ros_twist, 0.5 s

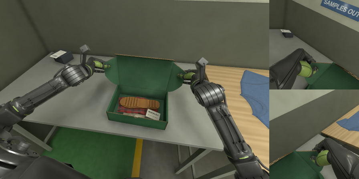R 604 -16 232, 51 71 -49, 81 -59 0, 0, tips 15 39 124, 22 52 124, 4 53 126, -13 56 123, -29 53 110. L 541 353 237, 74 -47 -49, -54 -84 0, 0, tips 15 -38 124, 19 -50 125, 4 -52 126, -13 -54 123, -28 -49 109. Base. Head 21 46. Camera 97 31 597, 65 25 -72, 36 -93 0

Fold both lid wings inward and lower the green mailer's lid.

right_twist: {linear: {x: -0.003, y: -0.001, z: 0.001}, angular: {x: -0.01, y: 0.01, z: -0.08}}
right_gripper: {position: 0.000}
right_thumb: {thumb_x: -0.001, thumb_y: -0.001, thumb_z: 0.002}
right_index: {index_x: 0.000, index_y: 0.004, index_z: 0.002}
right_middle: {middle_x: -0.001, middle_y: -0.002, middle_z: 0.000}
right_ring: {ring_x: 0.000, ring_y: -0.003, ring_z: -0.003}
right_little: {little_x: 0.000, little_y: 0.000, little_z: 0.000}
left_twist: {linear: {x: -0.003, y: 0.000, z: 0.000}, angular: {x: 0.00, y: 0.00, z: 0.06}}
left_gripper: {position: 0.000}
left_thumb: {thumb_x: 0.000, thumb_y: 0.000, thumb_z: 0.000}
left_index: {index_x: 0.000, index_y: 0.000, index_z: 0.000}
left_middle: {middle_x: 0.000, middle_y: 0.000, middle_z: 0.000}
left_ring: {ring_x: 0.002, ring_y: 0.004, ring_z: -0.002}
left_little: {little_x: 0.000, little_y: 0.000, little_z: 0.000}
cmd_vel: {linear: {x: 0.000, y: 0.000}, angular: {z: 0.000}}
head: {pan: 0.00, tilt: 0.00}
